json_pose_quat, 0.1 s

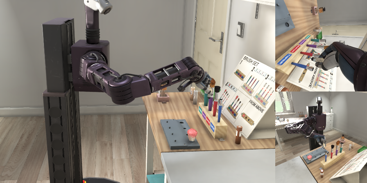R 570 -222 188, 69 11 -71, -13 99 3, 5, tips 13 27 104, 13 50 105, 5 38 54, -8 35 49, -18 34 44. Base. Camera 351 -1564 637, -5 95 -32, 100 6 1
{"arm": {"position": [0.570, -0.222, 0.188], "rotation": [0.377, -0.052, 0.924, 0.039], "gripper": 0.005, "thumb": [0.013, 0.027, 0.104], "index": [0.013, 0.050, 0.105], "middle": [0.005, 0.038, 0.054], "ring": [-0.008, 0.035, 0.049], "little": [-0.018, 0.034, 0.044]}, "base": [0.000, 0.000, 0.000]}

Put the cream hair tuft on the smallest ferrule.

{"arm": {"position": [0.607, -0.228, 0.197], "rotation": [0.381, -0.050, 0.922, 0.039], "gripper": 0.000, "thumb": [0.013, 0.034, 0.103], "index": [0.014, 0.044, 0.103], "ring": [-0.008, 0.034, 0.049], "little": [-0.018, 0.035, 0.044]}}
